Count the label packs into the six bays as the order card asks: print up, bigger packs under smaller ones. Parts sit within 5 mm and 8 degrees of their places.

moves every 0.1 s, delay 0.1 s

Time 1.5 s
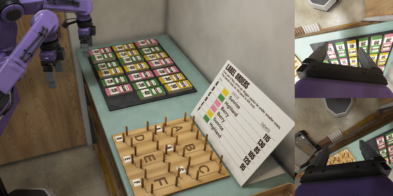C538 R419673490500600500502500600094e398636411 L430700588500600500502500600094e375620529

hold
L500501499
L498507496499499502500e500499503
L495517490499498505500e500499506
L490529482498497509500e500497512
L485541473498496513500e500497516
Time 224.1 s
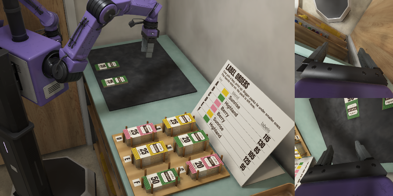C538 R497703596490598484470512594069e459625537 L378731627500600500436500577094e319618622

R466466548510497494500e500499499
R469468539509498495500e500499499
R473472531508499496500e500500499
R477477524507499497500e500500498
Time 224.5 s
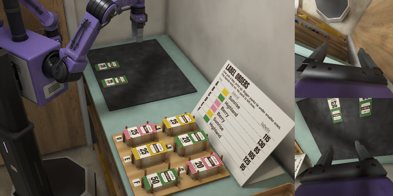C538 R487692611497600494467505594069e459625537 L378731627500600500436500577094e319618622

R482482518505499498500e500500499
R488488512504499499500e500500499
hold
hold
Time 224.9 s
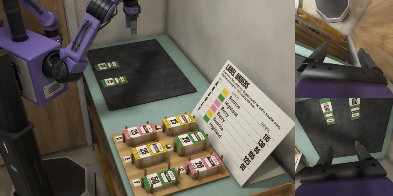C538 R481686617500600499466501594069e458625537 L378731627500600500436500577094e319618622

hold
hold
R495504494
R490510487
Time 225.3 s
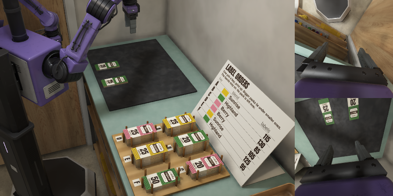C538 R481686617500600500466500594069e458625536 L378731627500600500436500577094e319618622

R483518477
R477525469
R473530463e500496464
R470534460500501500500e502499462
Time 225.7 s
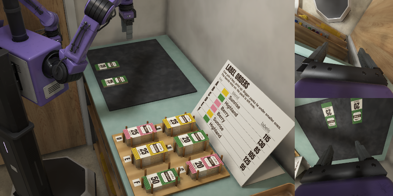C538 R475692610500600500466500594069e458623530 L378731627500600500436500577094e319618622

R470536459e511507461
R470539460e518515463
R473544464e527523468
R477549469e534530476
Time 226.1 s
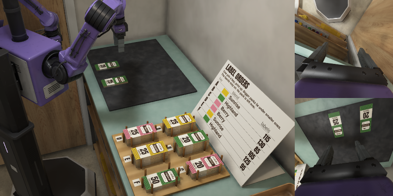C538 R466703597500600500467500594069e460624518 L378731627500600500436500577094e319618622

R482555476e540537486
R486558482e543542494
R490556488e538540502
R494551493e528531508
